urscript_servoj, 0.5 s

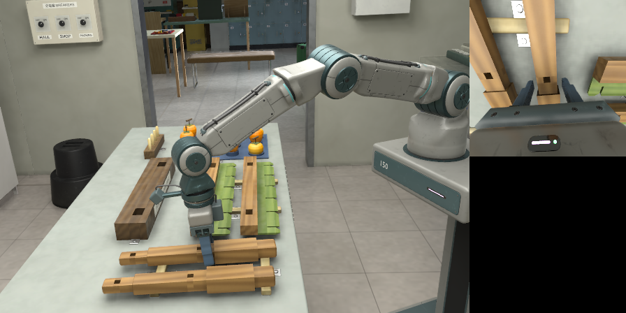R joints -10 69 -12 51 15 66 16, 730 71 26, -8 3 -100, -30 -95 0, 58. Torso joints 583. Base. Camera 955 916 581, -31 -88 -36, -94 35 -5
servoj([-0.1809, 1.1989, -0.2124, 0.8840, 0.2533, 1.1601, 0.2841])
rq_move(121)
set_torso([0.583])
set_base([0.000, 0.000, 0.0000])

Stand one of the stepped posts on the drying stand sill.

servoj([-0.1810, 1.2004, -0.2124, 0.8814, 0.2532, 1.1611, 0.2848])
rq_move(198)
